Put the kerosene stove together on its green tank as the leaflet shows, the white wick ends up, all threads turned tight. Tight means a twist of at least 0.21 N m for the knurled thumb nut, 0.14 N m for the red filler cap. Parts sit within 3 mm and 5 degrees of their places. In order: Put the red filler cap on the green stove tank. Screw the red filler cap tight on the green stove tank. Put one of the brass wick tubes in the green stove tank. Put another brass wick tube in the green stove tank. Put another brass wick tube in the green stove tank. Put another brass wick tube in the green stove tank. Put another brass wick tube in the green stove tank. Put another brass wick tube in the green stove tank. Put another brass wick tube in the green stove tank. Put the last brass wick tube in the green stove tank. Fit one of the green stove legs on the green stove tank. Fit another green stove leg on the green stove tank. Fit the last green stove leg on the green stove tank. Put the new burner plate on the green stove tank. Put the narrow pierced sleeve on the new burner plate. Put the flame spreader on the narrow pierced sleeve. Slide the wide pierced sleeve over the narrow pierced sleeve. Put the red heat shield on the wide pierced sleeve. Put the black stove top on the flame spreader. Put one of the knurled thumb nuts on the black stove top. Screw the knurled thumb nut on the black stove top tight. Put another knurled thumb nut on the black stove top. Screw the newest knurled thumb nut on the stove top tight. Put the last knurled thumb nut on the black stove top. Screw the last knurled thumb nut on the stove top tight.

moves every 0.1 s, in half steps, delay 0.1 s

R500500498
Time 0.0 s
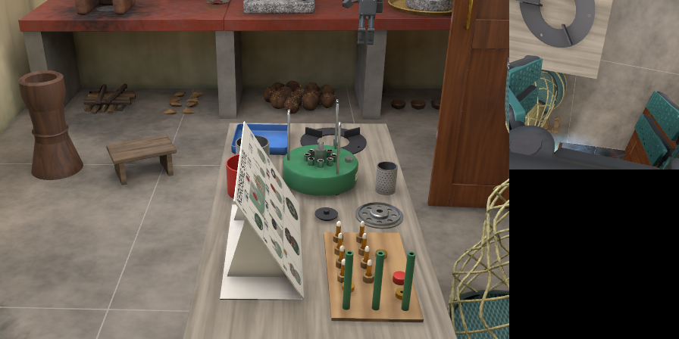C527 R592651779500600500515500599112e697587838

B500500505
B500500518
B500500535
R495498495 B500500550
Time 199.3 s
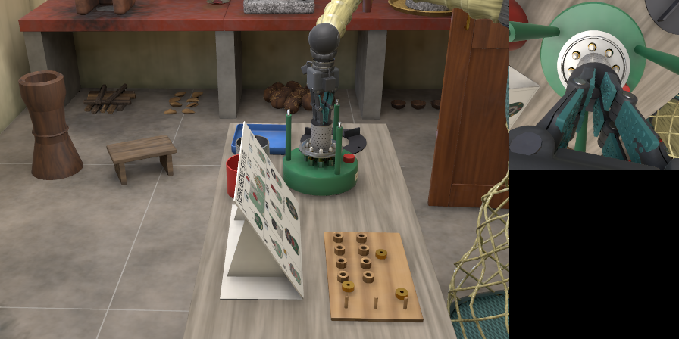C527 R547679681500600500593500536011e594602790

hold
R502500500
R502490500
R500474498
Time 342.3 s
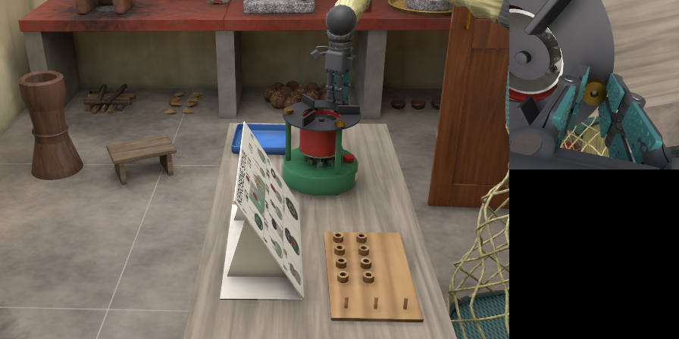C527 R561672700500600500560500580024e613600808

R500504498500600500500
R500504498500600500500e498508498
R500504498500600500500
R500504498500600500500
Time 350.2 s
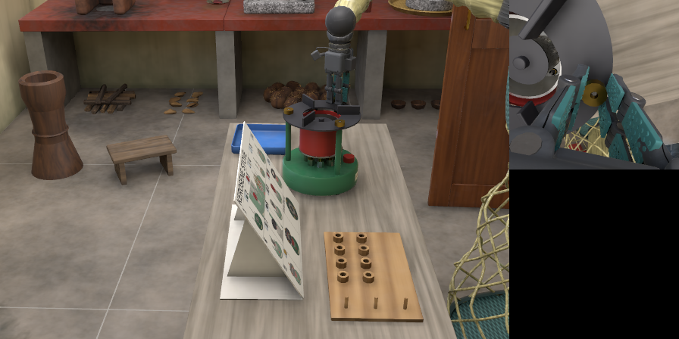C527 R561672700500600500572500569024e613600808

R501500496500602500500e497500496
R499500496500602500500
R499500496500602500500e500504502
R499500496500602500500
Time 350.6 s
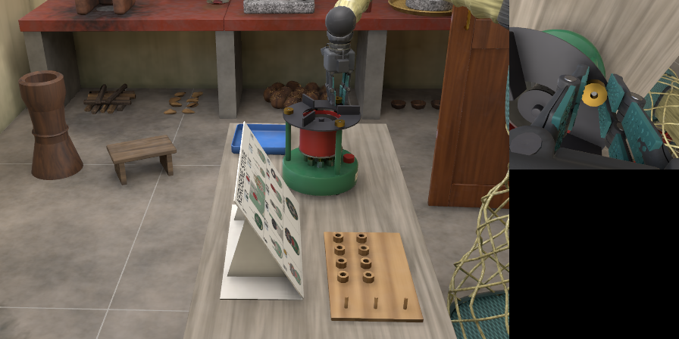C527 R561672700500600500600500508024e613600807

R499500496500602500500
R499500496500602500500e497500496
R499500496500602500500
R499500496500602502500e500504502
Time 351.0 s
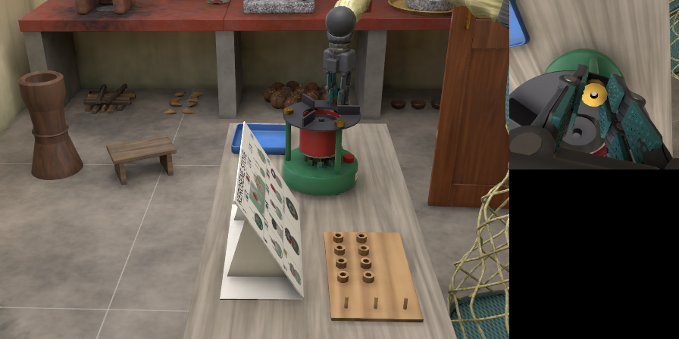C527 R561672700500600500577500436024e613600807

R499500496502602502500
R499500496500604500500
R499500496500602500500
R499500496500602500500e497502496
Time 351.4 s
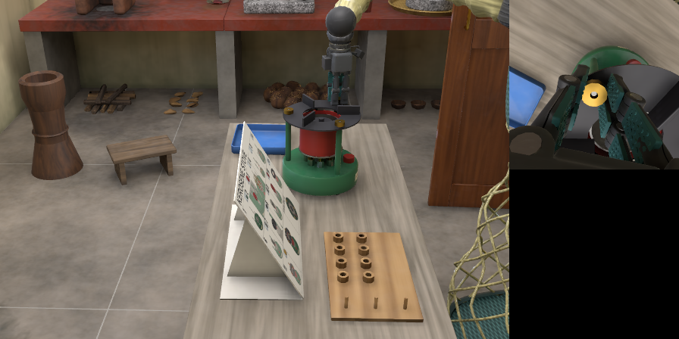C527 R561673700500600500509500400024e613600808

R499500496500602500500
R499500496500602500500e497502496
R499500496500602500500
R499500496500582500500
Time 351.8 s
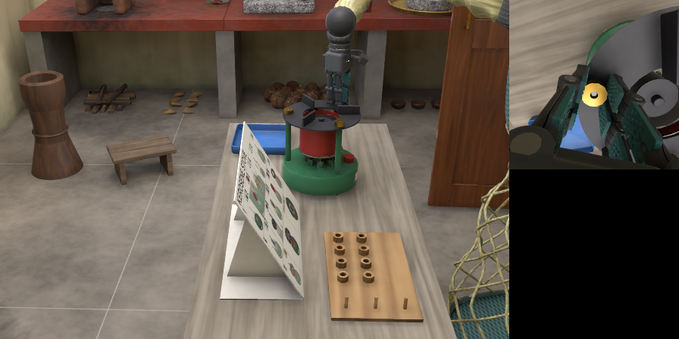C527 R561673700500600500436500423024e613600807

R499500496500540500500
R499500496500510500500
hold
R499500496500500500500
